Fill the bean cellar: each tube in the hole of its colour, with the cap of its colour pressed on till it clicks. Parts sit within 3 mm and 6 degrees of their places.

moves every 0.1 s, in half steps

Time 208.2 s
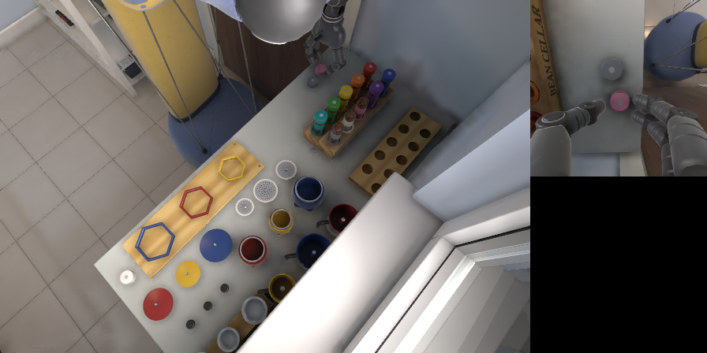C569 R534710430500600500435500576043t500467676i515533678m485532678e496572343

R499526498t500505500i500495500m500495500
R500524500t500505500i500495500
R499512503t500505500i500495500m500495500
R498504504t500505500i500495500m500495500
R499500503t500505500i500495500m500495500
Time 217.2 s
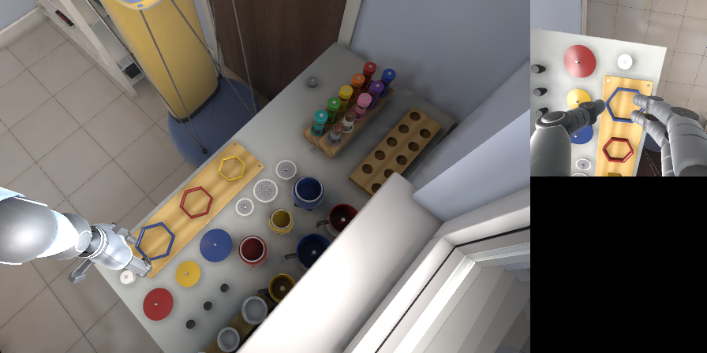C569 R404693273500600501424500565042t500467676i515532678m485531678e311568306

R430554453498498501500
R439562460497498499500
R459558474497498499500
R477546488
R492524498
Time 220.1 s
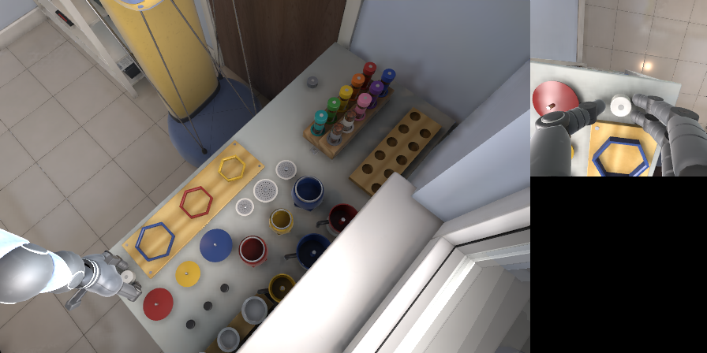C569 R393714261500600500423500564042t500467676i515532678m485531678e310573307

R499508503
R499508503
R499496503
Rt500499501i500500501
hold
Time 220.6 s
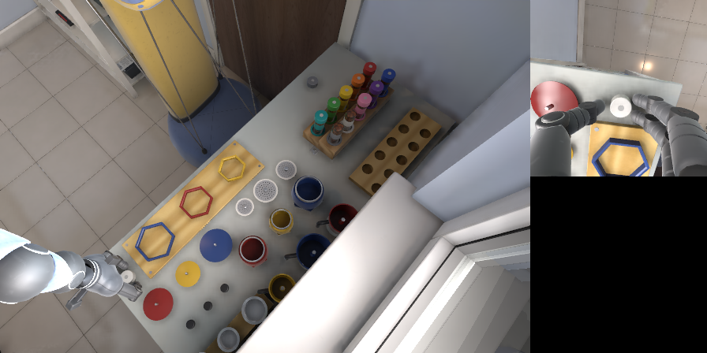C569 R393715261500600500423500564043t500467676i515532678m485532678e311573307

hold
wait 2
R499496503t500505500i500495500m500496500
R499496503500502500500
Rt500506500i500494500m500496500
R499496503500498500500t500506500i500495500m500496500e504508500
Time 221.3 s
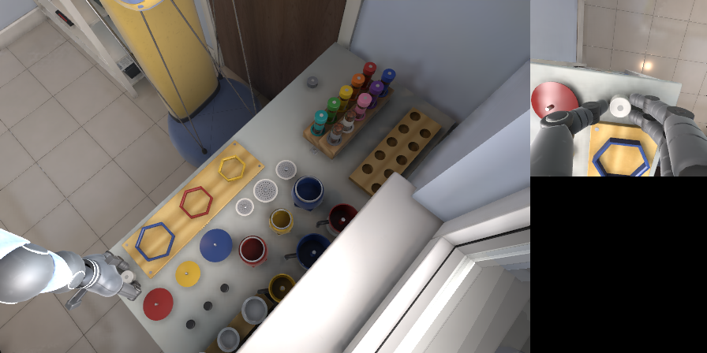C569 R393714261500600500423500564032t500472677i515526678m485528678e310573307

Rt500506500i500495500m500496500e502508499
R499496503500500500500t500501500i500498500m500496501
Ri500500499m500496500
R501492502t500509497i500493498m500495498
R501474502t500525490i500481494m500485494
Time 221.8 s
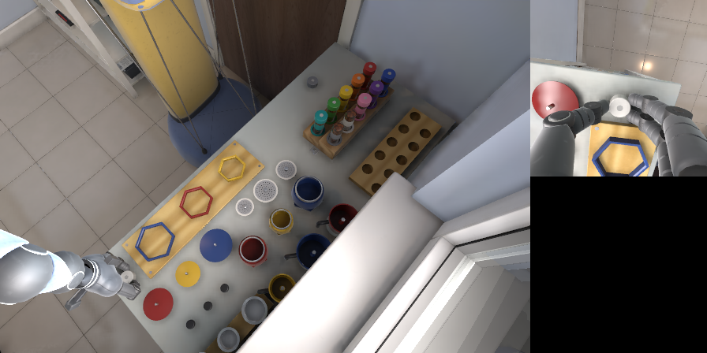C569 R393713261500600500423500564027t500475677i515524678m485524678e310574307

R503454505t500532485i500476491m500479491
R515434514t500529486i500476491m500479492
R534422526t500530486i500474490m500477491
R555430542t500533483i500471488m500474489
R574446554501502502500t500536481i500468487m500471488
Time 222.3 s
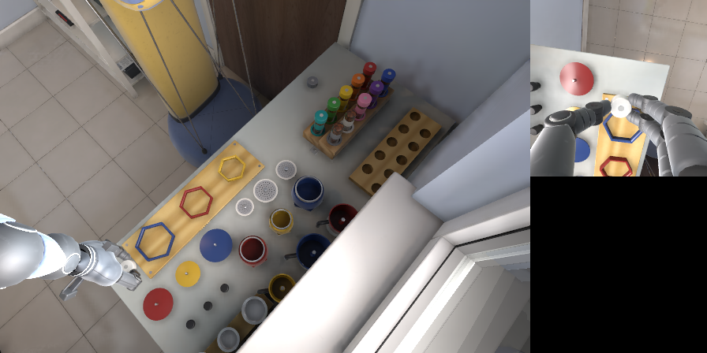C569 R402697267501600499423501564024t500478676i515524678m485524677e308572308

R586460558t500538479i500467485m500470487
R587468560e559482469
R585472561500502500500
R586472562
R586476565e572482468
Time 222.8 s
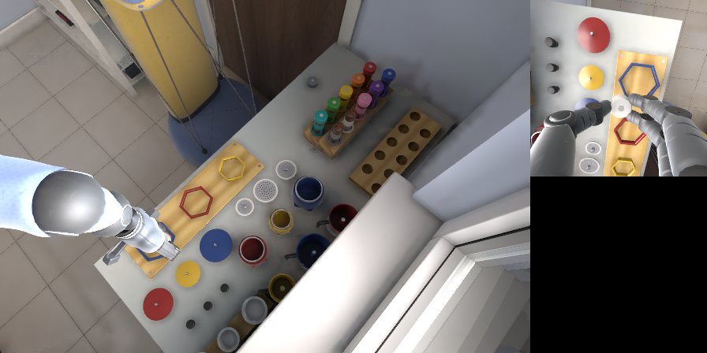C569 R426689284500600499424500565023t500478675i515524678m485524677e323568300

R587478564e581474468
R586480562502502499500e583480471
R586484562e587484474
R586484562500502500500
R587482564
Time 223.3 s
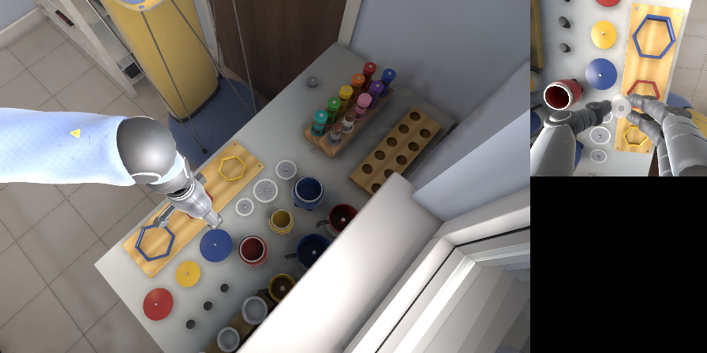C569 R451685300500600499425500566023t500478675i515524678m485524677e348562291

R586486565
R587488564e593490484
R589488563502502499500e601488489
R587488564e601492493
R586490562e601496498
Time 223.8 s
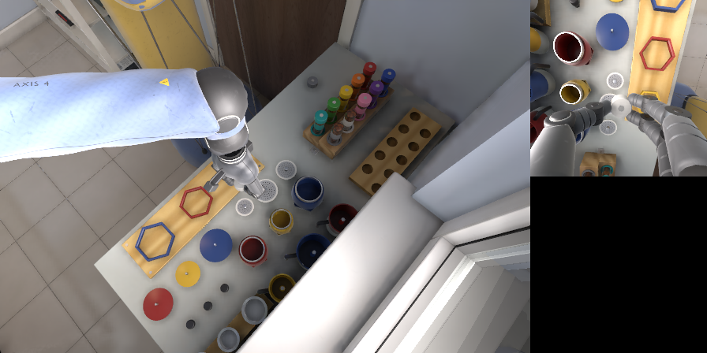C569 R475682318499600500426500567023t500478675i515524678m485524677e377558287

R586490562499502498500e598496500
R587492564e601498505
R587492564e601500509
R589492563t500537480i500466485m500469486e599502513
R589492563500502500500e602500518
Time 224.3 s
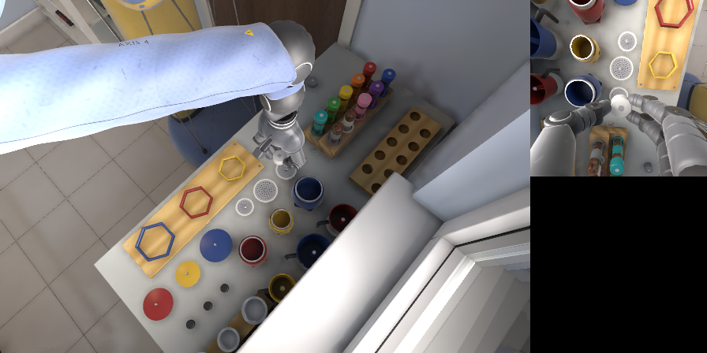C569 R500681335500600500427500568023t500478675i515524678m485524677e407557290

R587496564e602504523
R589494563e601492528
R587496564501502497500e600486535
R587496564
R586496562
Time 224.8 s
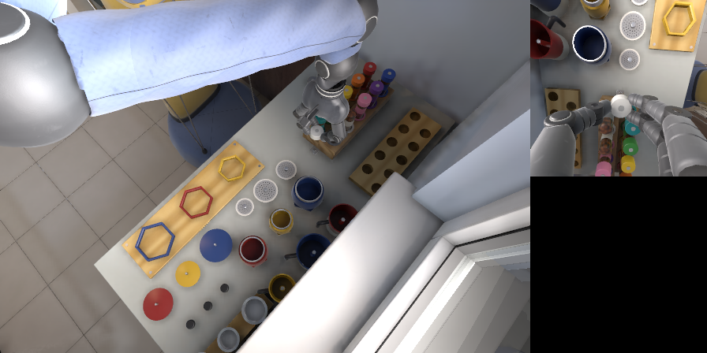C569 R525680352500600500428500569023t500478675i515524678m485524677e437554299

R588496561500502500500
R586498562e597488554
R584498562e591466558
R567496549e567480546
R546496533499502498500
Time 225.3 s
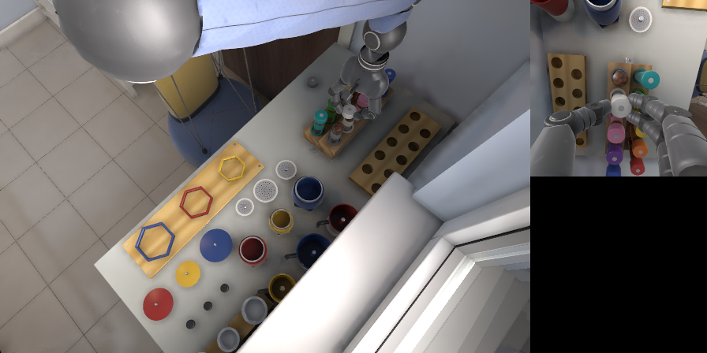C569 R546681367499600500429499570023t500478675i515524678m485524677e462551313

R522496517t500535482i500468486m500471487
Rt500530486i500472488m500475489
Rt500526489i500475490m500478491
hold
hold
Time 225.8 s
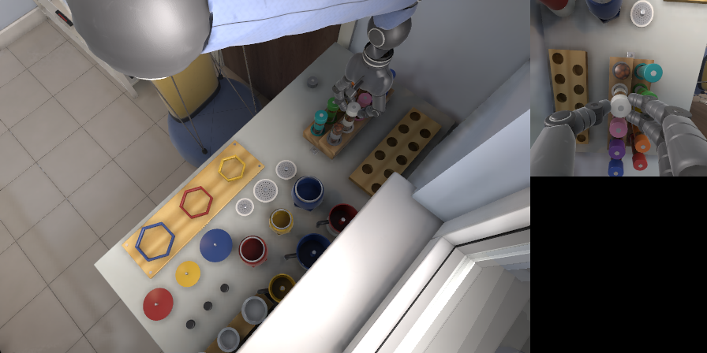C569 R548680368500600500429500570024t500477676i515524678m485523677e464551314

hold
hold
R499498503
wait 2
R499500503
R499504503
R499508503
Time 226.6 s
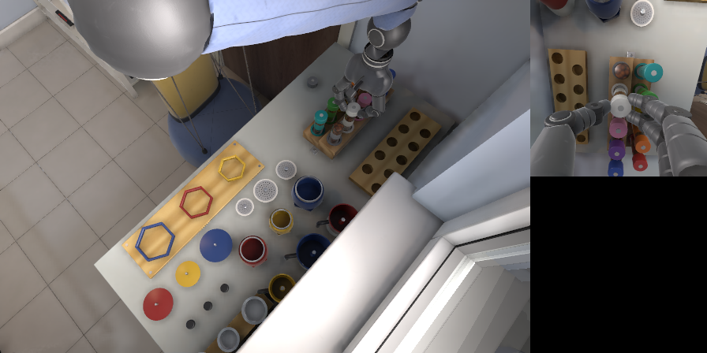C569 R548681368500600500429500570024t500477676i515524678m485523677e464552314

R499510503
R499510503
R499508503
R499508503
R501508502
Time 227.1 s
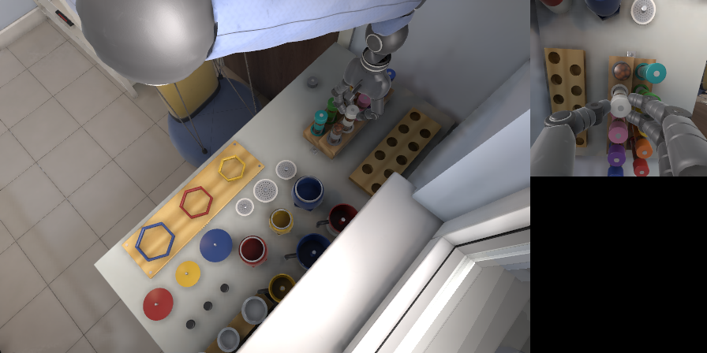C569 R548684368500600500429500570024t500477676i515524678m485523677e465554314

R501508502
R499510503t500529487i500474490m500477491
R499514503t500533484i500471488m500475490
R501518502t500536481i500468486m500472488
R498522501t500539478m500471488
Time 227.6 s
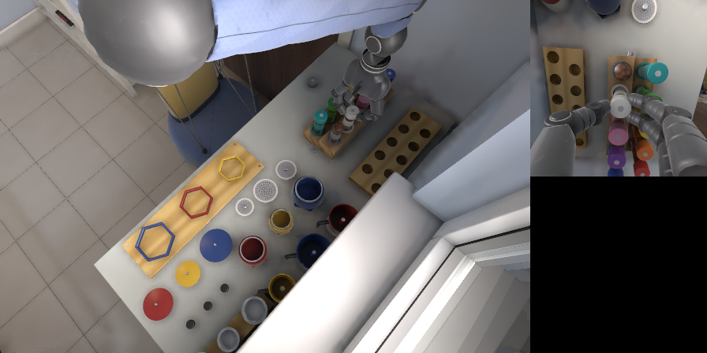C569 R548685368500600500429500570023t500477676i515523677m485523676e465555314

R498526501
R499526503t500538479
R499496503
hold
hold
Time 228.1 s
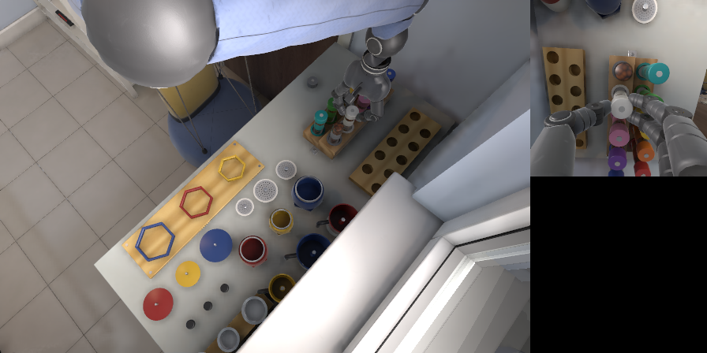C569 R548686368499600500429499570022t500479675i515525678m485523677e465556314

hold
hold
hold
Rt500520492i500482494m500485495
Rt500499500i500499500m500499500
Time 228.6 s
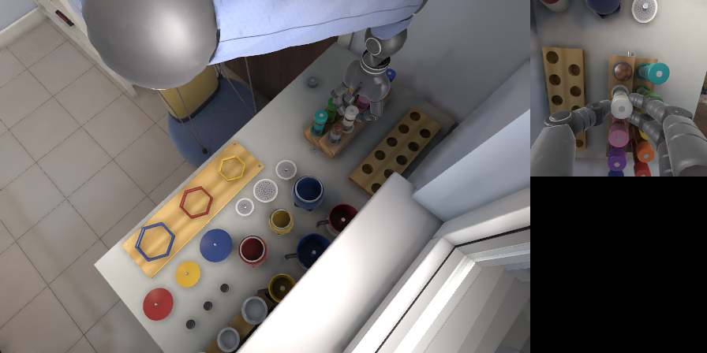C569 R548686368500600500429500570023t500479675i515525678m485523677e465556314

Rt500499500i500501500m500501500
Rt500498500i500502500m500502500
Rt500498500i500503500m500504500
R499494503t500494500i500505500m500506500
R498478504t500492501i500506500m500507501
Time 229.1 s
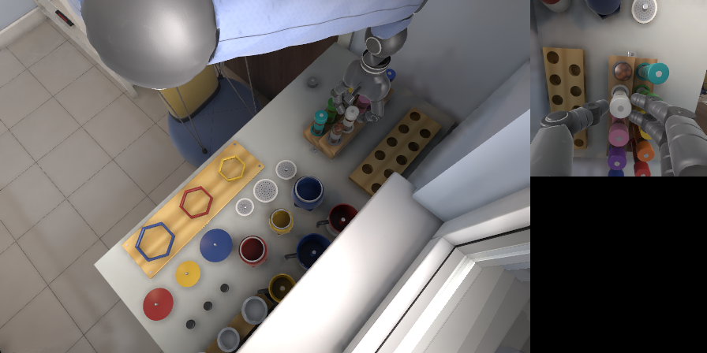C569 R548685368500600500429500570035t500472675i515530678m485529677e465555314

R498456504i500503500m500504501
R496436509
R492430521
R480444549500502500500e502470508
R468468580500504500500e514456520
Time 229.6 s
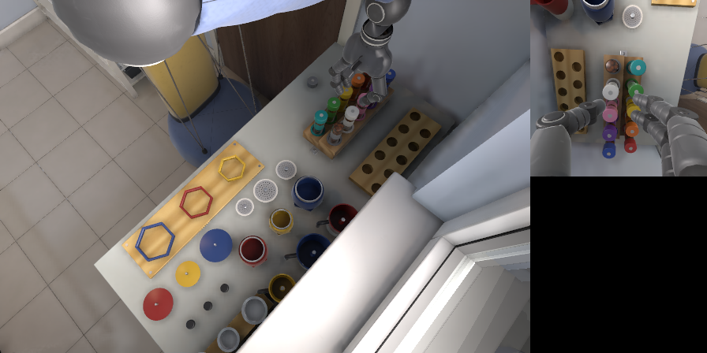C569 R544670375500600500430500571043t500467676i515533678m485532678e463546314

R461488594500504500500e528460532
R458502597498504501500e530482526
R457522596501504502500e536518525
R460538592501504502500e538536521
R465554582500504500500e541548522
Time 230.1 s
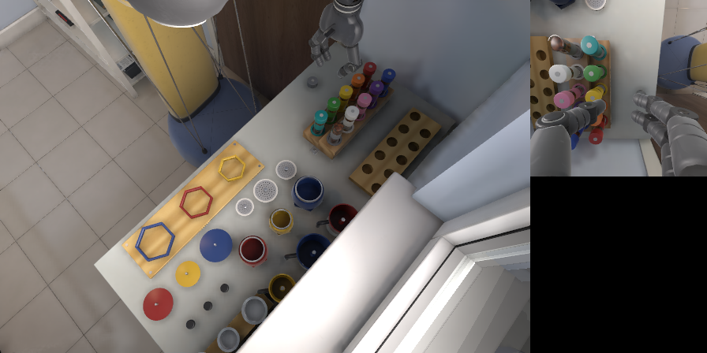C569 R533676401500600499433501574043t500467676i515533678m485532678e472544322

R468566575501504502500e543556525
R472576566501504502500e539566523
R476584557e533574520
R481592542502502499500e525576515
R487594529e516580511
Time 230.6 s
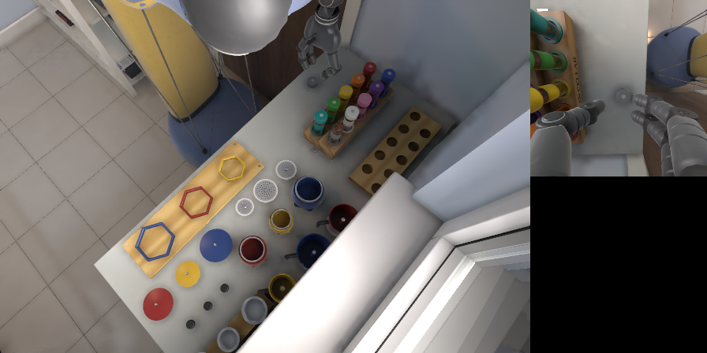C569 R527699415500600500435500576043t500467676i515533678m485532678e484562330

R494574517e505580501
R495554508
R499520503
R498506504
hold
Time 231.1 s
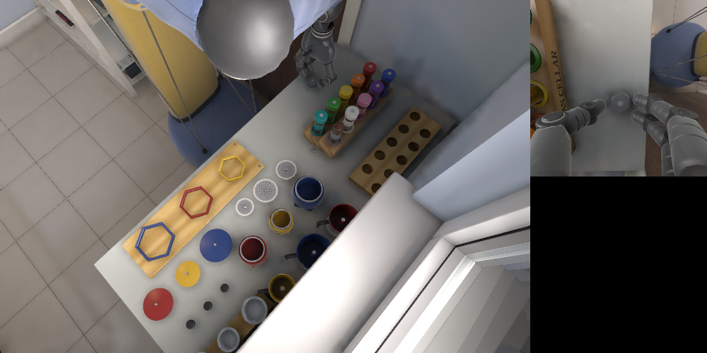C569 R526709417500600500435500576043t500467676i515533678m485532678e485574331

R501498502
hold
hold
hold
R500498500
hold
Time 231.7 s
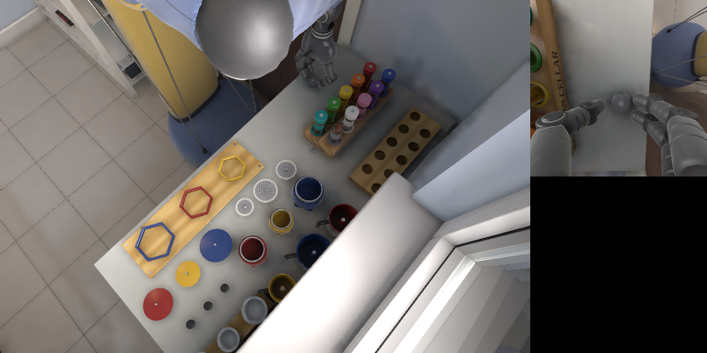C569 R526709416500600500435500576043t500467676i515533678m485532678e485574330

hold
hold
R500514504t500504501i500494500m500494500
R499526505
R499524505t500505500i500494500m500494500
R499514503t500506500i500494500m500494500
